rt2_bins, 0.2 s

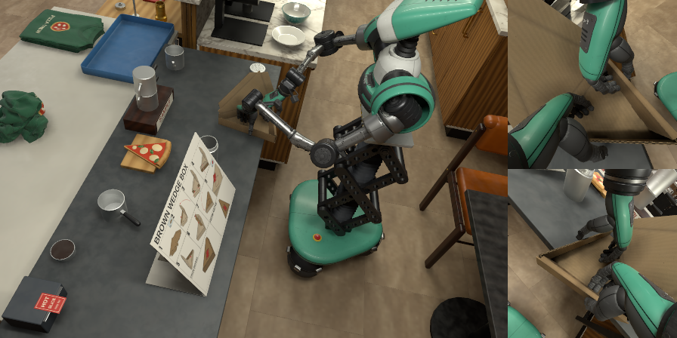R 420 -23 904, -19 -3 -98, 96 18 -19, 16, tips 15 36 123, 20 67 125, 4 68 126, -12 64 121, -27 64 109. L 513 44 904, -3 15 -99, -19 97 16, 71, tips 15 -4 124, 21 -91 125, 4 -90 125, -12 -90 122, -28 -92 108. Base. Camera 482 1262 2096, -1 -64 -77, -99 -11 10

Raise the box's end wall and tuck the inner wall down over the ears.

0 128 128 128 128 128 128 251 128 128 128 128 128 128 128 128 128 128 128 128 128 128 128 128 128 128 128 128 128 66 128 128 128 128 129 128 128 128 128 128 128 128 128 128 128 128 128 128
